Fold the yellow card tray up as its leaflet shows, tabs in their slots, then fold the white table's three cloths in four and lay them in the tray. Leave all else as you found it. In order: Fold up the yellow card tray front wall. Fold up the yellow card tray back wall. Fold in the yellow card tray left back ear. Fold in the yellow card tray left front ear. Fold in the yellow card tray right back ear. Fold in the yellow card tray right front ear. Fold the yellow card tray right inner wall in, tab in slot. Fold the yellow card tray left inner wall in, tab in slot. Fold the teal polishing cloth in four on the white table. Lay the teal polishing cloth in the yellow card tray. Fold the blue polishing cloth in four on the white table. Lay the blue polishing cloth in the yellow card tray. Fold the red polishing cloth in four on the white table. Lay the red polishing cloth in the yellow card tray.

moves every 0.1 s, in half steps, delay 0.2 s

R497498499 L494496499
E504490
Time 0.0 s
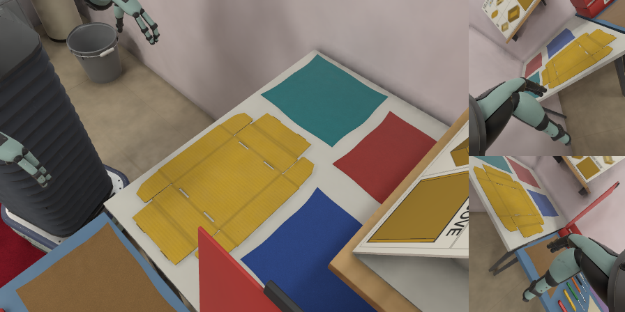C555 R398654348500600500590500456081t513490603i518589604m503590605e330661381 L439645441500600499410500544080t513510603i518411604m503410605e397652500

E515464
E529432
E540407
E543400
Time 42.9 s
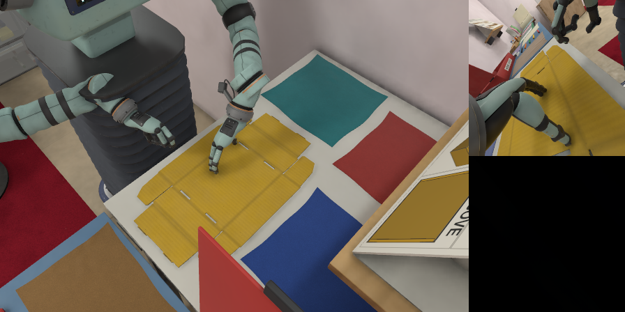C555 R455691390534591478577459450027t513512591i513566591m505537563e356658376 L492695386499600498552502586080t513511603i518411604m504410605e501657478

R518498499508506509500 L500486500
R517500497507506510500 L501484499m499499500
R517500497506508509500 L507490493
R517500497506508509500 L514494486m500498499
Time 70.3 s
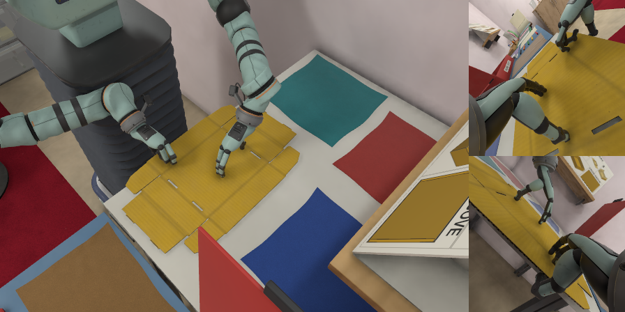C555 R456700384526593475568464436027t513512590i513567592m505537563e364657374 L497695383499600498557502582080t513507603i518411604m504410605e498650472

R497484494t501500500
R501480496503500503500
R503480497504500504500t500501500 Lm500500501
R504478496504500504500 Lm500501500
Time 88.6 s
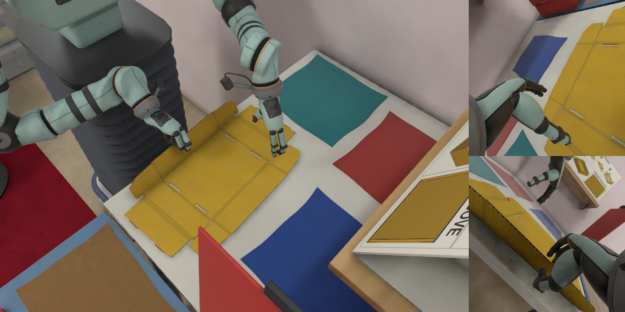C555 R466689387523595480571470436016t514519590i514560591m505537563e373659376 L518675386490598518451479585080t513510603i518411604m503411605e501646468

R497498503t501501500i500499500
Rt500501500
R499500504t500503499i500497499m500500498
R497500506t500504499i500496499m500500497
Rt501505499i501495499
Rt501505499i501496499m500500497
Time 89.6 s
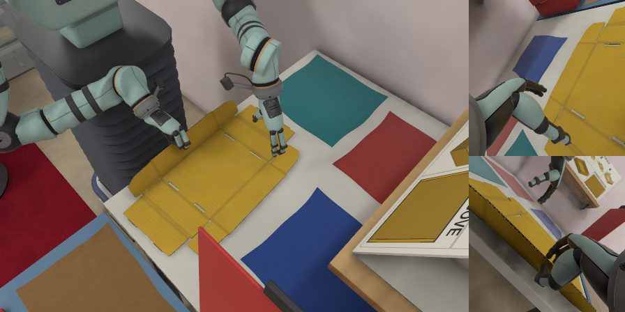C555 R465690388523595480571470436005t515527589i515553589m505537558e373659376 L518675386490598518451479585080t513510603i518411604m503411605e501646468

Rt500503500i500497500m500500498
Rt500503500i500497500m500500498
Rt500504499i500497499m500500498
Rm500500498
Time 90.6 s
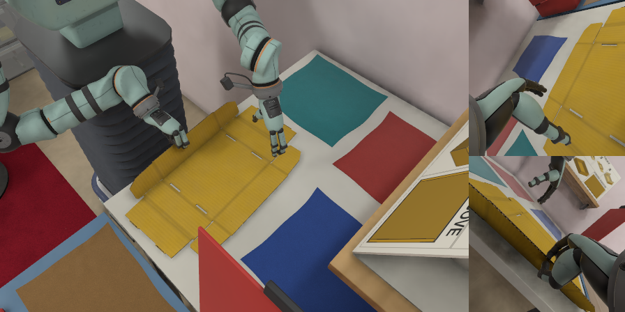C555 R465689388523595480571469436000t515533589i516547590m505538552e373659376 L518675386490598518451479585080t513510603i518411604m504411605e501646468

hold
Rt500504499
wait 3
Li499500500m500507500
Li497500500m500526495
Li496500500m501544478
Li496500500m501541463
Lm500525465
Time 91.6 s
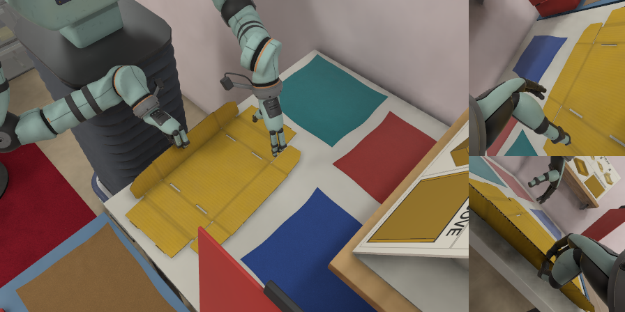C555 R465689388523595480571469436000t515534589i516546590m505538552e373659376 L518675386490598518451479585077t513510603i516411604m504429603e501646468

hold
hold
Lm501501496
hold
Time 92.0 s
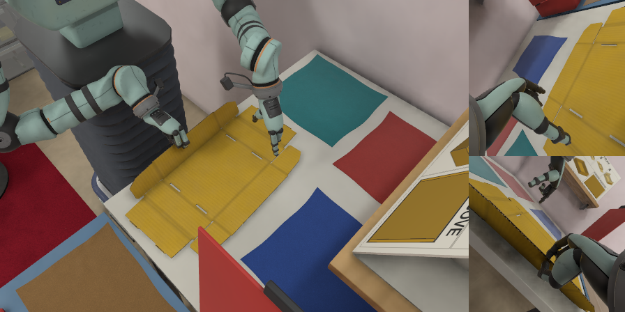C555 R465689388523595480571469436000t515534589i516546590m505538552e373659376 L518675386490598518451479585060t513510603i513411604m505463565e501646468

hold
B495500500
B483500500
B470500500
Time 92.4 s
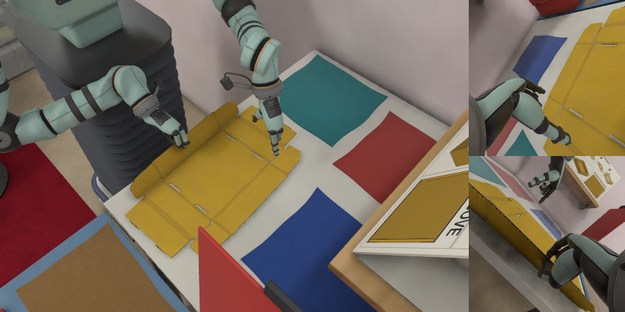C555 R465689388523595480571469436000t515534589i516546590m505538552e373659376 L518675386490598518451479585060t513510603i513411604m505463562e501646468

B463500500
B467500500
Rt501505497i500495498 B481500500
hold
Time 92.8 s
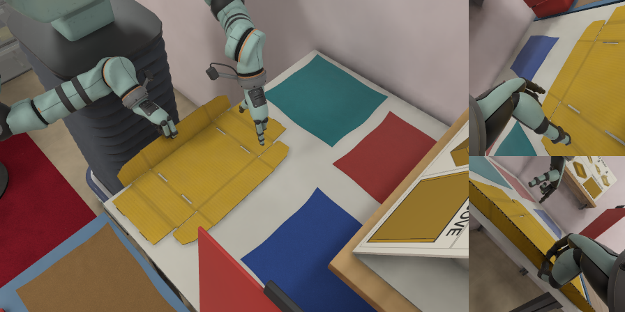C555 R455689398523595480571469436000t515533590i516547591m505538552e364659384 L508674396490598518451479585060t513510603i513411604m505463562e493647477

hold
R511504489
hold
hold
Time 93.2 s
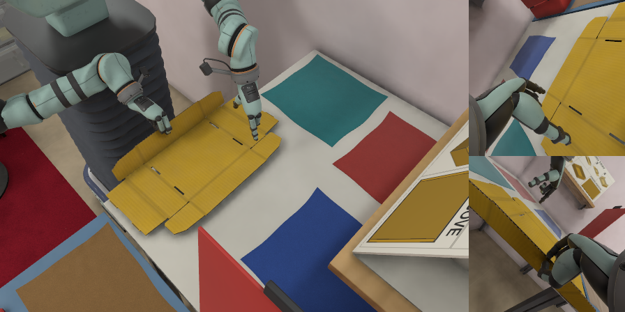C555 R454690399523595480571470436000t515534589i516546591m505538552e361659387 L507675397489598519451479585060t513510603i513411604m505463562e489646479

hold
hold
hold
hold
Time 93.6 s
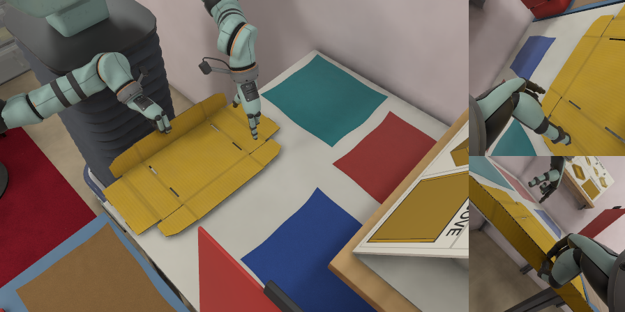C555 R453689400523595480571469436000t515534589i516546591m505538552e361659387 L506674398490598518451479585060t513510603i513411604m505463562e489646480

hold
hold
hold
hold
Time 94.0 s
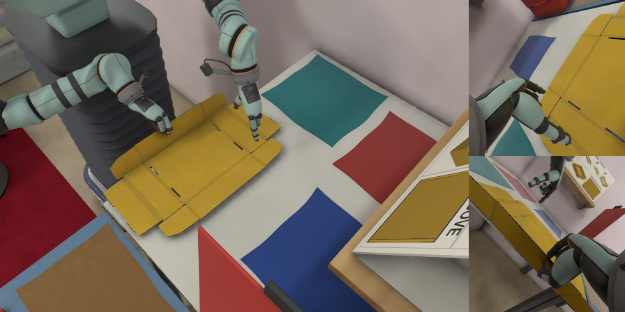C555 R454689399523595480571470436000t515534589i516546591m505538552e361659387 L506675397490598518451479585060t513510603i513411604m505463562e490646480

hold
R499498501 L503500492501496501500t500498501i500502501
R499500501499500499500 L505504482503494503500t500496502
R497500503497502497500 L505506479506494503500t500494502i500502501
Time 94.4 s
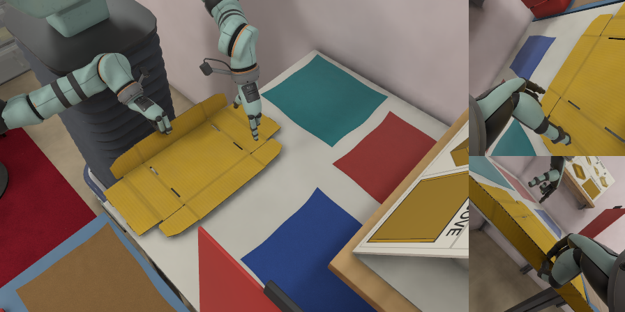C555 R454689399523595480571469436000t515534589i516546591m505538552e361659387 L506675397489598518451479585060t513510603i513411604m505463562e490646480

L506504477506492503500t500485502i500509502m500500499
R499500501499502499500 L506504477503492503500t500497500i500504501m500500501
R499500501 L505504479503494503500t500495501i500506502m499500500
R499500501497500497500 L505504479504494501500t500484500i500516501m500500498
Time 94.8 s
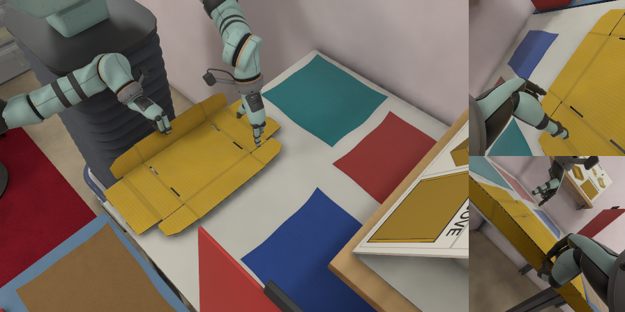C555 R454690400524595478570468436000t515534589i516546591m505538552e361659388 L508677392486597521447474581046t513500606i513419606m505463562e489643474

R499500501 L506504477504492501500t500501498i500498498m500500501
R497502503499502499500 L506504477504492504500t500503495i500495496m500500501
R497502503499502499500 L506504480504492504500t500506493i500493493e506474472
R499502501497502497500 L506504480504492501500t500501493i500500493
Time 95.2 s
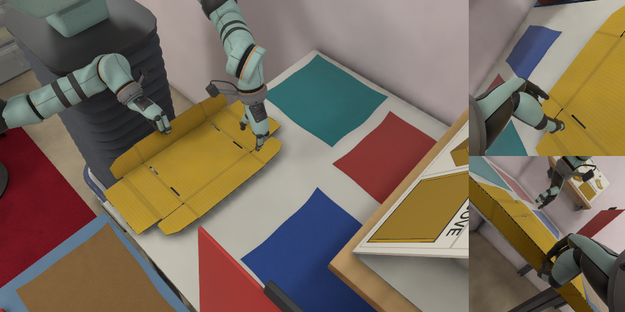C555 R453690400525594477569466436000t515534589i516546591m505538552e361659388 L509678387482595524443470577036t513494605i513426607m505464562e489640467

L507504479504494501500t500496498i500504499
R499500501499500499500 L506506477503494503500t501485499i501516498m500500498
R499500501499500499500 L507506479503492503500t500497495i500504494m501500500
R499500501497502497500 L505504479503492503500t500500493m500500501
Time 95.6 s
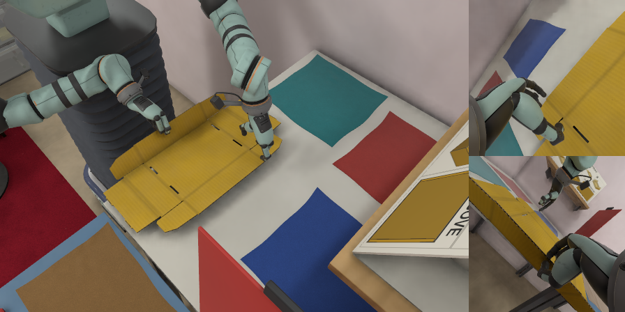C555 R453691400526593475568464436000t515534589i516546591m505538552e360660389 L511680382478594527440465572038t513495599i513425601m505463562e489634460

R499502501t500504499i501495497 L503504480503494503500i499496494m500500501
L502506487501496501500t500501500i500499500
R499500501 L500508492t500492499i501509497m500500498
L497510494t500498498i500501499m500500499
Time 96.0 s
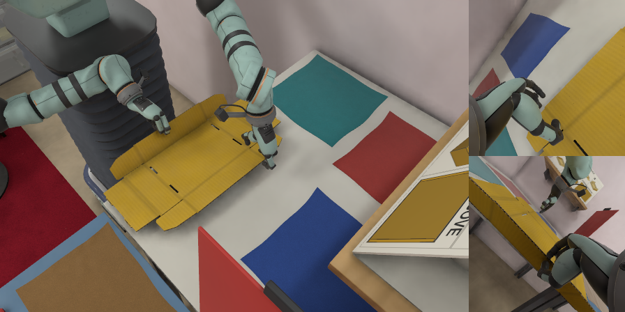C555 R453691400528592474567462436000t515533589i516546590m505538552e360660390 L512682377474592528438462568032t513492593i513430594m505464563e487628453

L497508494t500494499i500505499m500500499
L497510494t500502498i499497499m500500501
L497510494t500501498i500499498
L497510494
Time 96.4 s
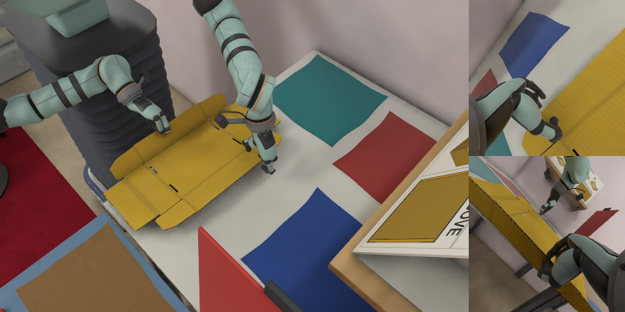C555 R453691400528592474567462436000t515533590i516546590m505538552e360660390 L512685375474592528437462568025t513487592i513434593m505463561e486625450

L496510493t500500499i500500499
L497510494
L496508496
L496504499
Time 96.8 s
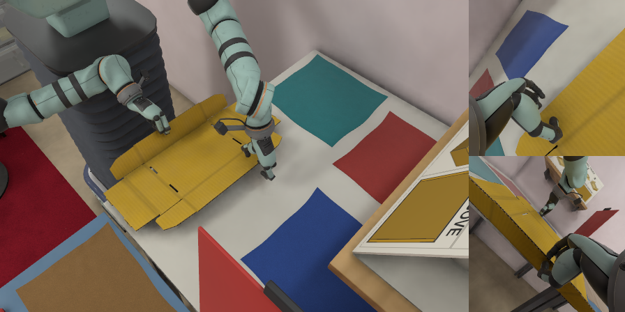C555 R453691400528592474567462436000t515533590i516546590m505538552e360660390 L511688373474592528437462568027t513488590i513433591m505463562e483622446

hold
hold
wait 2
L499496504
hold
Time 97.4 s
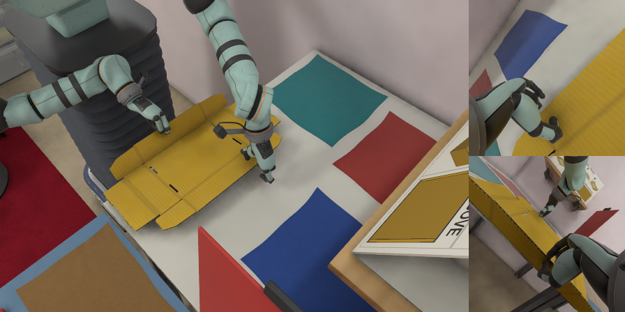C555 R453691400528592474567462436000t515533590i516546590m505538552e360660390 L511689373474593528437462568027t513488590i513433591m505463562e481619443

L497496506
hold
hold
L500496503
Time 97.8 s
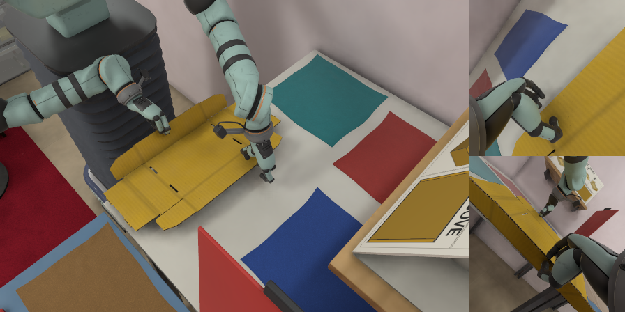C555 R453691400528592474567462436000t515533590i516546590m505538552e360660390 L511689373474593528437462568027t513488590i513433591m505463562e482620444

hold
L498496507499502499500
L497496514499506499500
L497498517499508499500
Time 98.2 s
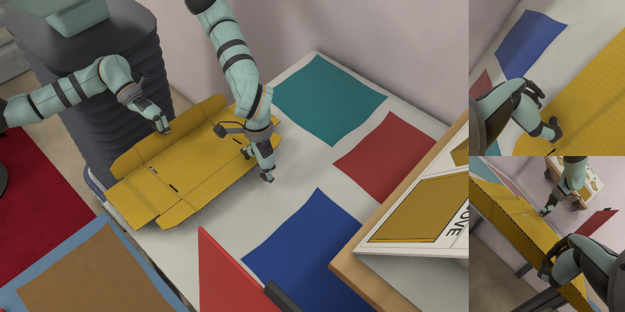C555 R453691400528592474567462436000t515533590i516546590m505538552e360660390 L511689373474593528437462568027t513488590i513433591m505463562e482620444

L497498517499506499500
L496496515499506499500
L496496515499508499500
L498498516499506499500
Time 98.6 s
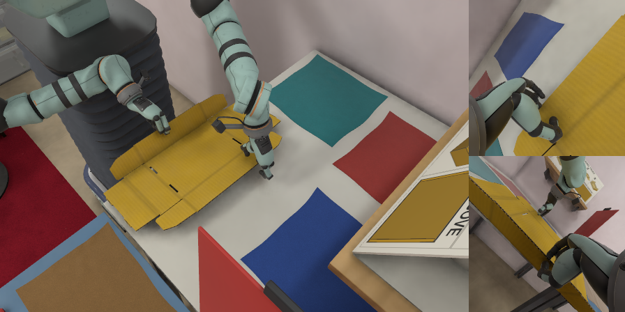C555 R453691400528592474567462436000t515533590i516546590m505538552e360660390 L511689376477593528440464571027t513488590i513433591m505463562e485627450

L497498514499506499500
L493498513
L490498513
L491496511
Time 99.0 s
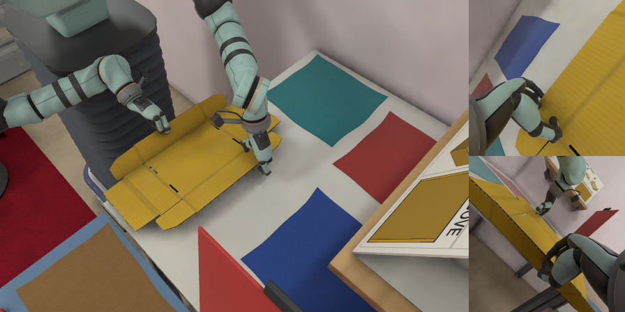C555 R453691400528592474567462436000t515533590i516546590m505538552e360660390 L510689379480594528443466575027t513488590i513433591m505463562e486631455

L491498511
L490498510
L490498510i500501500
R500498500 L491502508i500502500
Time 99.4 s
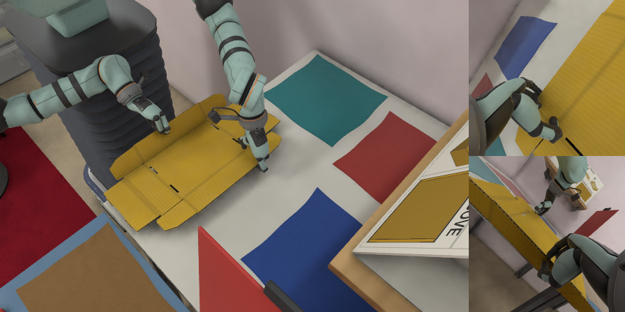C555 R453691400528592474567462436000t515533590i516546590m505538552e360660390 L508689381480594528443466575027t513488590i513432591m505463563e486634458

R500498500501500501500 L494504503
R500498500 L497506500
R500498500501502501500 L499506501i500503500
R500498500501502501500 L499506501
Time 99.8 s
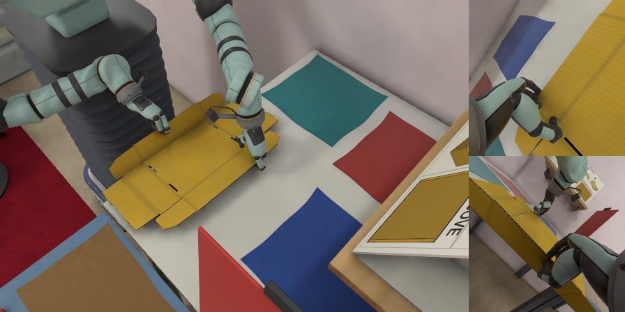C555 R453691400527593474567462436000t515533590i516546590m505538552e360660390 L507690382480594528443466575028t513488590i513432592m505463563e486636459

R501498501 L499506501
R501498501501500501500 L497504500
R500498500503500503500 L497504500
R500496500 L499506501
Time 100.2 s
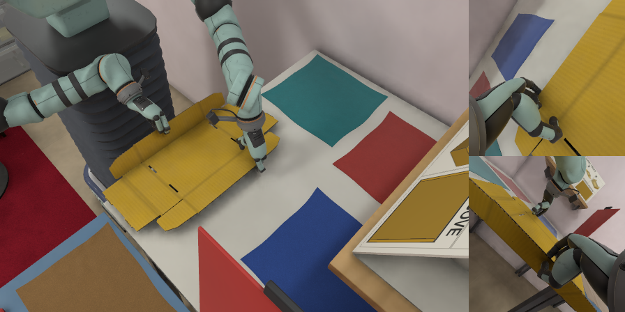C555 R453690400526593475567463435000t515533590i516546590m505538552e360660390 L507692382480594528443465575027t513488590i513433592m505463563e486636459

R501496501501502501500 L497506503
R501498501501502501500 L499504501
R500498500i500497499 L499504501i501502499
R500498500t500501500i500499500
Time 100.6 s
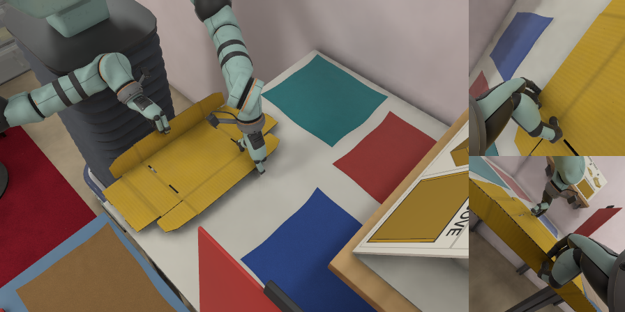C555 R453690400525594476567466434000t515533590i516546590m505538552e360660391 L507694382480594528443465575027t513488590i513433592m505463563e485636459

Rt500499500i500501500
Rt500498500 Li500502499
Rt500498500i500502500
Rt500497500i499503500
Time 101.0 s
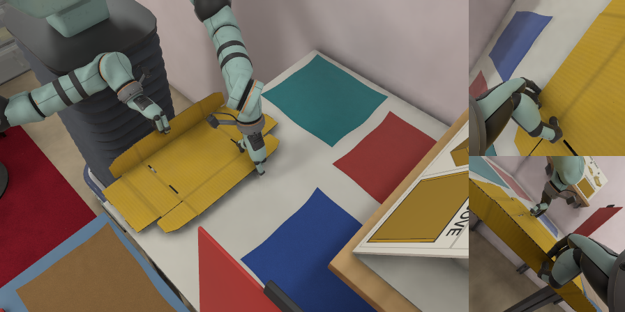C555 R453690400524594476567466434000t515533590i516546590m505538552e360660391 L507695382480594528443465575027t513488590i514434592m505463562e485636459

Rt500493501i499506500m500500502
Rt499488500i498512501m500499505
Rt499489500
Ri499507501m500500505
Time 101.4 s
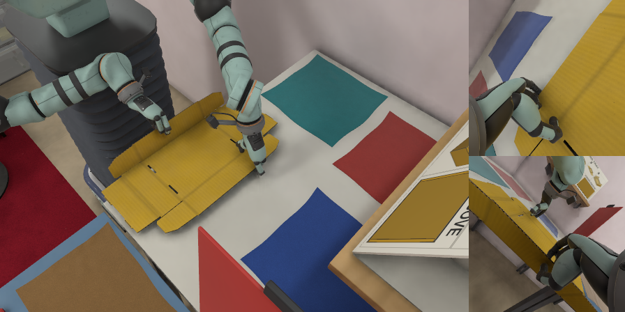C555 R453690400524594476567466434004t514527591i515551590m505538553e360660391 L507695382480594528443465575026t513488590i513434591m505464562e485636459

Rt500497500m500500505 Li500501499
Rm500500504
Ri500501500m500499503
hold
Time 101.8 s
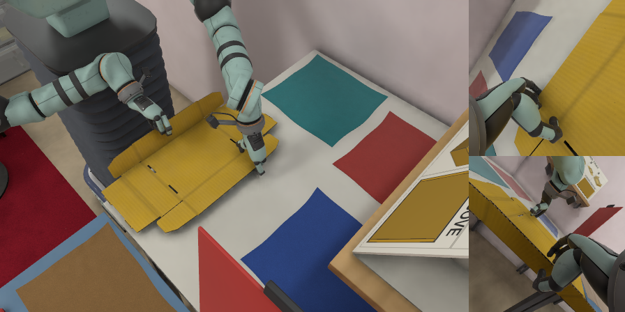C555 R453690400524594476567466434017t514518590i514560591m505537560e360660391 L507695382480594528443465575026t513488590i513434591m505464562e485636459

Rm500500501 Li500500499
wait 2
R499484501503498503500t500498500i500502500
R496472501506496506500t500497500i500503500
R496470501506496506500e504496490
R497468500504496504500t499497500i499502500 Li499500500m499499501
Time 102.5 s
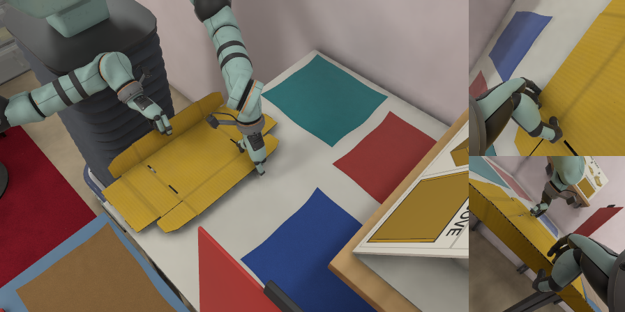C555 R453689400523594477567467434018t514518590i514561591m505537562e360660391 L507695382480594528443465575027t513488590i513434591m505464562e485636459

R497468500506496506500t499497500i499503500
R497472500506494506500
R503478494503486506500t499495501i500505500 Li500501500
R509486486503476506500t500497500i500503500
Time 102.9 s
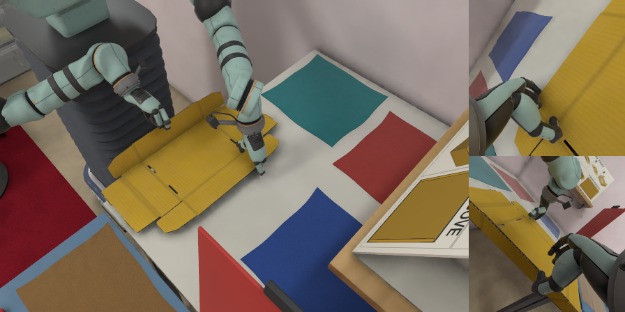C555 R452683400520596482571473435024t513514590i513564591m505537562e361660390 L507695382480594528443465575027t513488590i513433591m505463563e485636459

R510492482504472507500t500493505i500507505
R509492480504472507500t500498500i499502500e507462438 Lm500500499
R510490482503472506500t500494505i500506506e508458436
R510490482503472506500i500503502 Lm501501499
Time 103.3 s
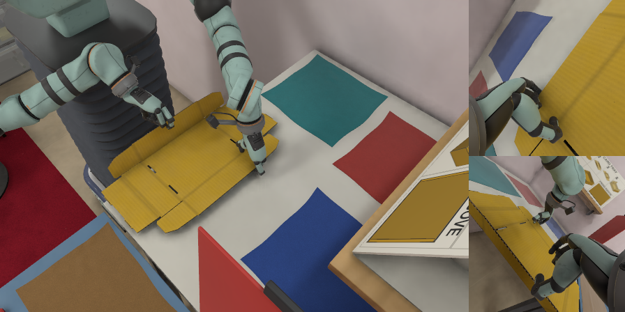C555 R454680397518598488581479446031t513510592i513570593m505537562e362656381 L507695382480594528443465575027t513488590i513433592m504463563e485636459

R510490482504472507500t500493508i500508509 Li500500499
R510490482504472507500i500504507
R510490482504472507500t500495506i500505507
R512490483504472507500i500502502 Lm500500501
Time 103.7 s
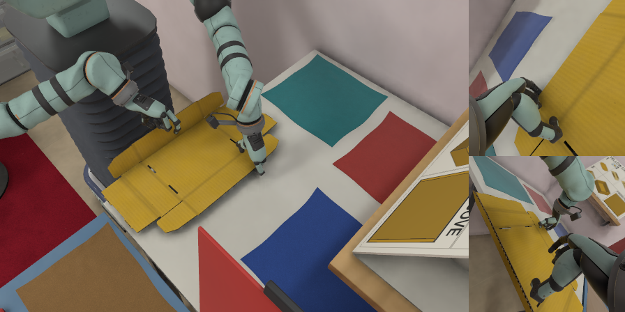C555 R456678393515599493592484465041t513503598i513576599m505537562e363647369 L507695382480594528443465575027t513488590i513434592m505463562e485636459

R512490483504472507500t500494503i500505501
R512492483503472506500t501492500i501508499
R512496483501472504500t500493499
R512502486501472504500i500503499
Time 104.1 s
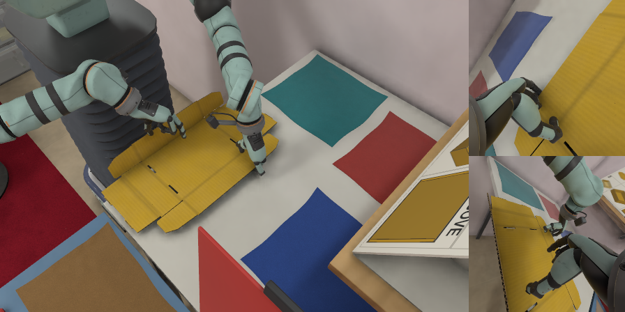C555 R459677389510600499598490485050t513497604i512583605m505537562e365637359 L507695382480594528443465575027t513488590i513433591m505464562e485636459

R513504487500470506500
R513504487499470504500t500499500
R514504489500470503500
R513504487500470503500 Li500501500m500499500
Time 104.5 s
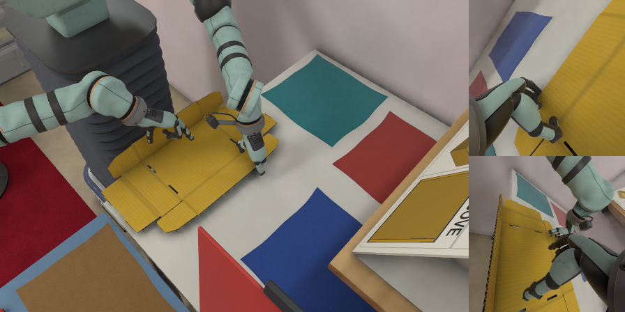C555 R461678385506600501600494507060t513490603i513589604m505537562e368628353 L507695382480594528443465575027t513488590i513433591m505464563e485636459

R513504487500470503500
R513504487499470504500
R513504487499470504500
R513504487499470504500
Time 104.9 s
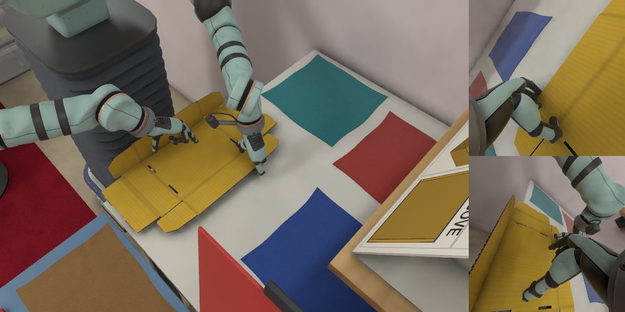C555 R465679382503600502595496530061t513490603i513589604m505537562e373622350 L507695382480594528443465575027t513488590i513433591m505463562e485636459

R513504487499470501500
R513504490499472501500
R507514496499482501500
R501526501
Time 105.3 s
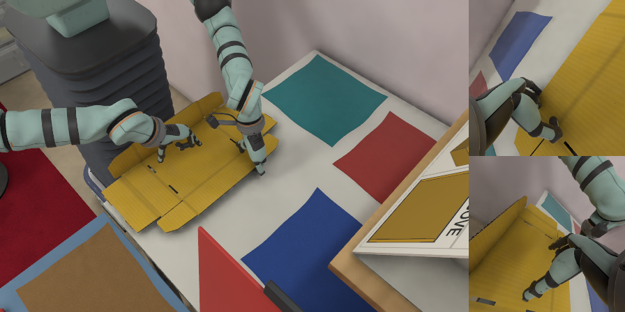C555 R468681379501600501586499551061t513490603i513589604m505537562e380618350 L507695382480594528443465575027t513488590i513434591m505463562e485636459

R499530501 Lm500501500
R497530503
R497530503
R499528501 Li500500501
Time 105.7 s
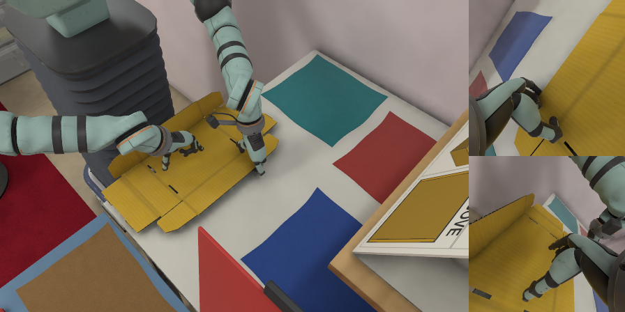C555 R469687378500600501582500558061t513490603i513589604m505537562e382621352 L507695382480594528443465575027t513488590i513434591m505463562e485636459

R500518503
R500508503 Li500499500
R499504501
R497504503
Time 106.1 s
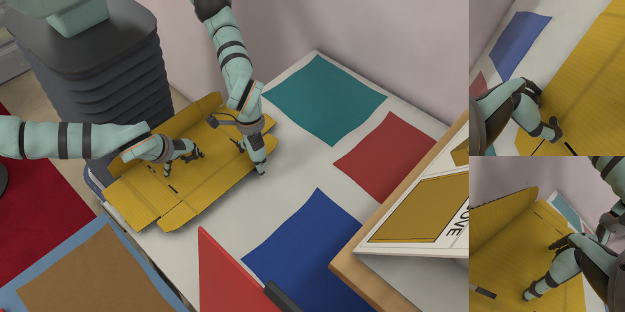C555 R469693378500600501582500557061t513490603i513589604m505537562e383625354 L507695382480594528443465575026t513488590i513434592m505464562e485636459

R499504504
R500504503
R499504501i501499501 Li500501499
R499504501
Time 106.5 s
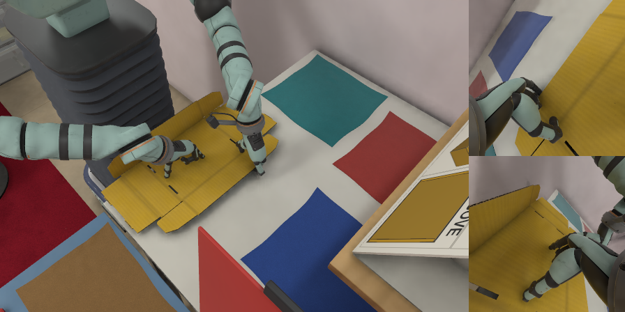C555 R468694378500600501582500557061t513489603i512590603m505537562e383625354 L507695382480594528443465575027t513488590i513433592m505464562e485636459

R499506501
R499508501
R497508503 Li500502499
R497510503
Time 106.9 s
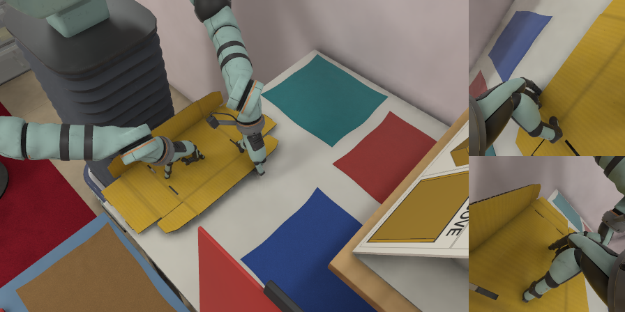C555 R469695378500600501582499557061t513489603i513589604m505537562e383626355 L507695382480594528443465575027t513488590i513432591m505464562e485636459

R497512503
hold
R496510501t500503501 Li500503499
hold
